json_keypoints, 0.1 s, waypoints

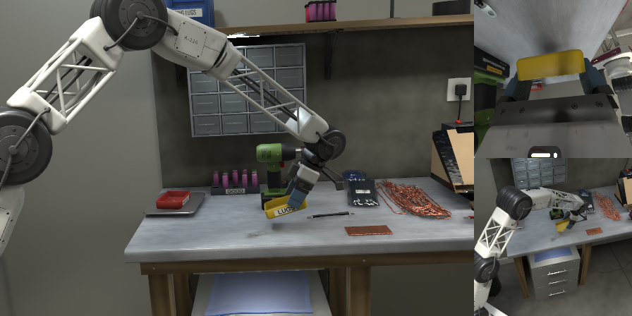R 887 -130 89, -34 34 -88, -73 -68 2, 85. Camera -94 -948 504, 67 71 -22, 72 -69 -5
{"arm": {"points": [928.3, -170.3, 194.0, 925.1, -93.7, 87.9, 849.0, -165.3, 90.0]}}

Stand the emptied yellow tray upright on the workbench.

{"arm": {"points": [950.8, -216.7, 170.5, 939.4, -133.4, 71.0, 865.7, -203.2, 72.7]}}
